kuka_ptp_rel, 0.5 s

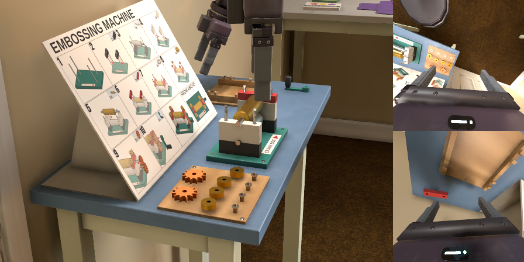R joints 102 49 -122 104 -51 -16 131, 550 -225 78, 39 2 -92, -18 98 -6, 97. L joints -19 125 12 105 -71 29 120, 433 420 243, 0 0 -100, 0 100 0, 110. Torso joints 728. Base. Camera 470 1179 484, 6 -92 -39, -100 -6 -2

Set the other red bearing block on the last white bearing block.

R: PTP_REL {A1 -4.43, A2 5.57, A3 0.78, A4 -6.58, A5 5.85, A6 -2.95, A7 2.79}
L: PTP_REL {A1 0.05, A2 0.01, A3 -0.01, A4 -0.01, A5 -0.04, A6 0.04, A7 -0.03}
